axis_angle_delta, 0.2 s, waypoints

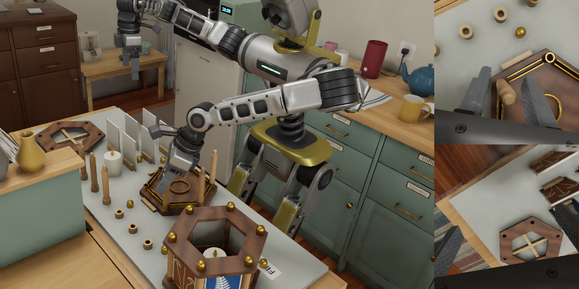R 363 -363 232, 0 0 -100, 30 96 0, 110. L 529 55 112, 32 -27 -91, -65 -76 0, 38. Base. Camera 1009 726 735, -60 -61 -52, -75 66 8

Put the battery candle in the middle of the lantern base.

right position: 1.5 1.6 -0.9; rotation: -0.01 -0.23 0.97 1.5; gripper: 10.6
left position: -1.1 0.9 1.7; rotation: 0.73 0.69 0.00 1.5
base: 0.0 0.0 0.0
